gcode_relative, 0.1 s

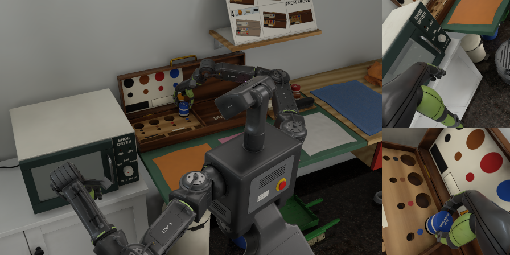R 591 -168 82, 0 0 -100, 91 42 0, 37, tips 16 20 124, 24 72 125, 6 71 125, -10 43 56, -22 42 51. L 236 473 122, -7 6 -100, -70 71 9, 96, tips 15 12 123, 21 -106 124, 4 -106 125, -13 -107 122, -28 -104 102. Base. Camera -673 814 1056, 64 -52 -57, -63 -78 0

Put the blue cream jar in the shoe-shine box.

T1 G91 G1 X-0.2 Y0.3 Z-2.1 A0.0 B0.0 C0.0 S21.7
